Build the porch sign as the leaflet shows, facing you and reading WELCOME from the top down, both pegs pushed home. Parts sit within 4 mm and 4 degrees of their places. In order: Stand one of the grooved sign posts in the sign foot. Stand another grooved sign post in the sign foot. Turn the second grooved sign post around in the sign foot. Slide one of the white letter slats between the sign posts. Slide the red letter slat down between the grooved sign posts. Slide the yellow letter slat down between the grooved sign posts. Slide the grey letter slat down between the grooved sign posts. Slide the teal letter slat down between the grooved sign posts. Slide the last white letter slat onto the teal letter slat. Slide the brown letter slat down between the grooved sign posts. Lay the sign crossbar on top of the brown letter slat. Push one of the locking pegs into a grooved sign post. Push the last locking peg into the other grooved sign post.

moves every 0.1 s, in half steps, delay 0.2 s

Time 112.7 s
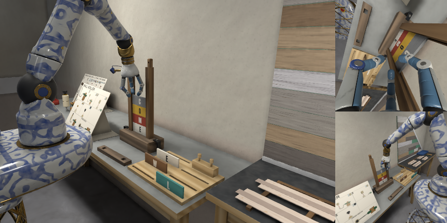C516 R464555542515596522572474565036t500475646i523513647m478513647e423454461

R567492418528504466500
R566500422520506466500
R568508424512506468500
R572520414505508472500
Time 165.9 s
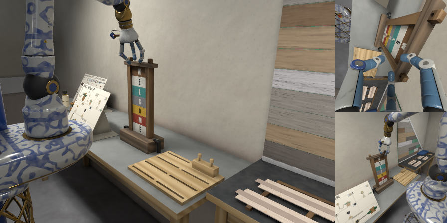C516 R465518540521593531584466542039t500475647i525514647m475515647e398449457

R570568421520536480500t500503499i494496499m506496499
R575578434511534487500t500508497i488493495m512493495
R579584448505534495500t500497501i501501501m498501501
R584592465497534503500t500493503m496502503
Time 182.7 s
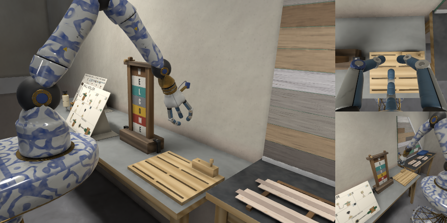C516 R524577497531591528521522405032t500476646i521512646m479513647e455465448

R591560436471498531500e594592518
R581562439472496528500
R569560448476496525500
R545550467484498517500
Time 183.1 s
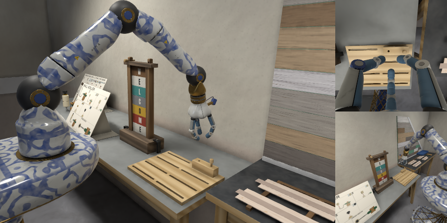C516 R543590483509599509519507402032t500476646i521512646m479513647e473483452

R526538481490500509500
R511518493
hold
hold
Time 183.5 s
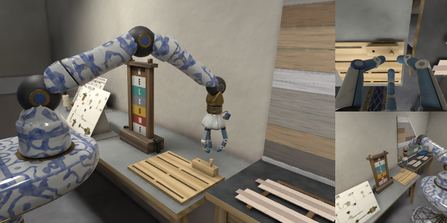C516 R549598478500600500519500402032t500476646i521512646m479513647e481497454

R498500501
hold
hold
hold
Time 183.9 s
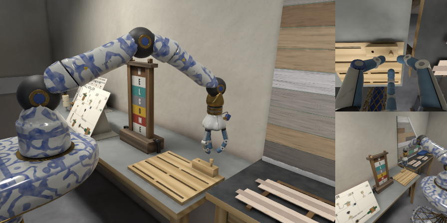C516 R549598478501600500519500402032t500476646i521512646m479513647e481497454

hold
R500518500
R498536501500498500500
R498546501
R498542501
R498534501
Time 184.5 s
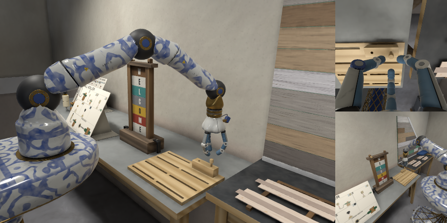C516 R549603478500600500520500402032t500476646i521512646m479513647e483500455

R500524500
R500514500
R500504500
hold
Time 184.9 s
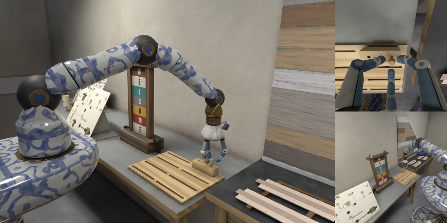C516 R549610478500600500520500402032t500476646i521512646m479513647e484503455

hold
Rt500502500i498499500m503498500
Rt500504500i496498500m504497500
Rt500504500m505497500
Rt500504500i496498500m505497500
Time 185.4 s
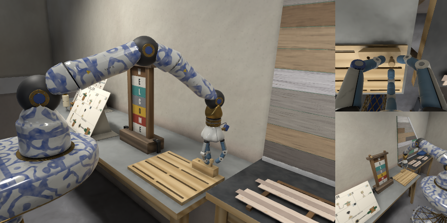C516 R549610478501600500520500402030t500478646i520511646m480512647e484503455

Rt500504500i496498500m505497500
Rt500504500i496498500m505497499
Rt500504500i496498500m505497499
Rt500504500i496498500m505497500
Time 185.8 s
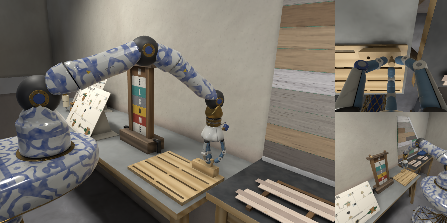C516 R549610478501600500520500402018t500483646i515509646m486508647e484503455

Rt500501500i499500500m501500500
Rt500504498i494497497m505497497
Rt500508496i488493493m511494493
Rt500511494i485491490m515491490
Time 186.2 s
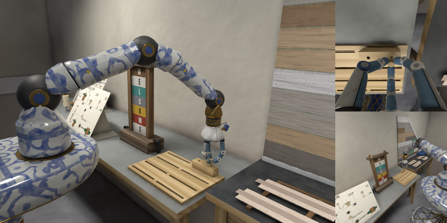C516 R549610478501600500520500402014t500485647i513508647m488507647e484503455

Ri486492491m514492491
hold
Ri487492492
hold
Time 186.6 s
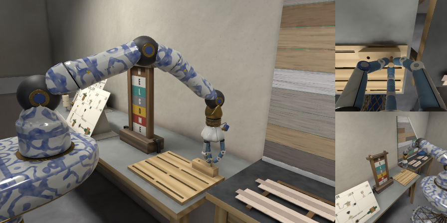C516 R549610478501600500520500402011t500486646i512507646m489506646e484503455

hold
R500478500
R500456500
R495440503501500498500
R488432509506498492500
R466422526518494481500
